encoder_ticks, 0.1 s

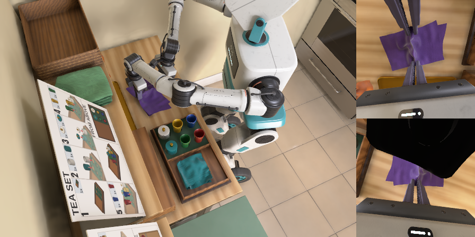R joints 93 34 -108 115 70 -63 58, 453 -79 48, 27 15 -95, 48 -88 0, 10. L joints 92 -6 -111 48 -74 75 81, 549 -31 43, 0 0 -100, -47 88 0, 6. Torso joints 285. Base. Camera 437 776 1230, -5 -49 -87, -100 7 3
3110,2435,814,3352,2842,1328,2709,10,3094,1977,781,2599,1211,2904,2965,6,285,0,0,2048

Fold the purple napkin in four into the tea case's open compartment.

3110,2436,814,3352,2843,1329,2707,50,3094,1977,781,2599,1211,2904,2965,4,285,0,0,2048
